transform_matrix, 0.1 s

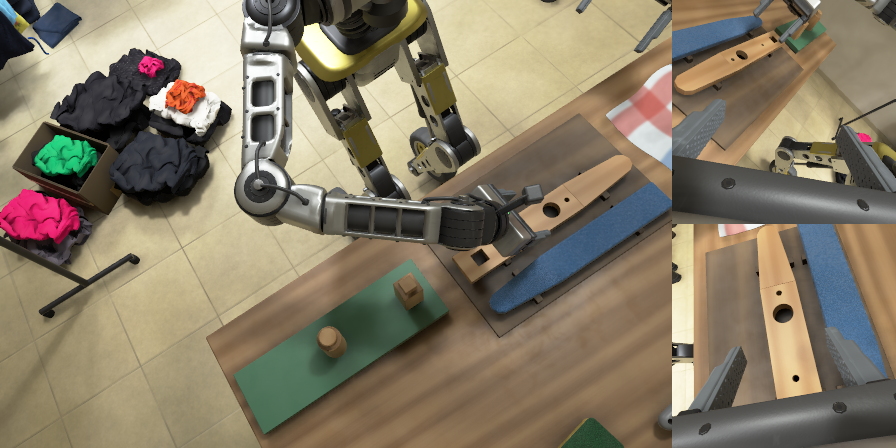R 507 -64 112, 5 68 -73, 100 -7 0, 79. L 361 242 214, 17 -87 -46, -87 -35 35, 110. Base. Camera 705 -429 998, -40 11 -91, 57 81 -16
right matrix: 0.050 0.998 0.047 0.507 0.730 -0.068 0.680 -0.064 0.681 0.000 -0.732 0.112; gripper: 0.079
left matrix: 0.469 -0.868 0.166 0.361 -0.340 -0.350 -0.873 0.242 0.816 0.353 -0.459 0.214; gripper: 0.110
base: 0.000 0.000 0.000

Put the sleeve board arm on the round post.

right matrix: 0.042 0.998 0.039 0.507 0.731 -0.058 0.680 -0.063 0.681 0.000 -0.732 0.099
left matrix: 0.468 -0.868 0.165 0.360 -0.340 -0.350 -0.873 0.242 0.816 0.353 -0.459 0.214
